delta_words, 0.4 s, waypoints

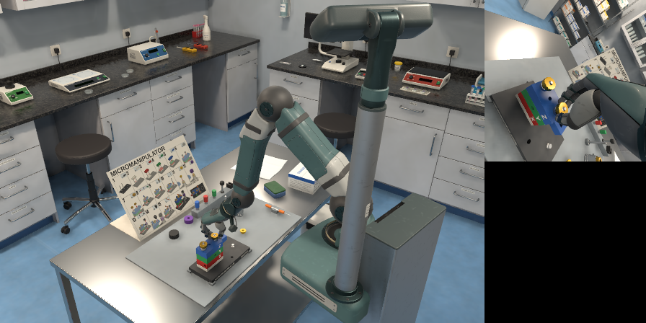R -100 991 1233, 6 98 18, -95 0 32, 18, tips 11 30 124, 23 63 125, 6 64 125. Base. Camera 1125, 0 49 87, 100 0 0

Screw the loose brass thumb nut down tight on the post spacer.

R up 1 away 1 tipnear 8 cw 12 tipleft 3 close 15t509532486i498484494m500484493 B500500500
